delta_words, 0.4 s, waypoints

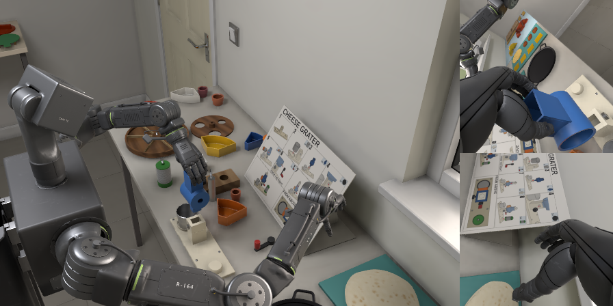R 249 908 941, 32 95 0, 22 -8 97, 72, tips 13 -3 105, 18 82 105, 3 81 105, -10 82 102, -24 82 89. L -129 891 1111, 20 98 3, -48 7 87, 41, tips 12 -12 104, 17 -65 105, 4 -66 105, -11 -66 103, -24 -61 92. Base. Camera 1151, -1 59 81, 100 2 0

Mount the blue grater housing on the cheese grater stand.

R right 8 down 12 away 16 tipnear 1 ccw 2 tipright 1t500500500i500499500m500500500r500500500l500500500 L left 3 down 21 near 6 cw 3 close 15t501463487i499521495m501511498r501507499l500500500 B500500500
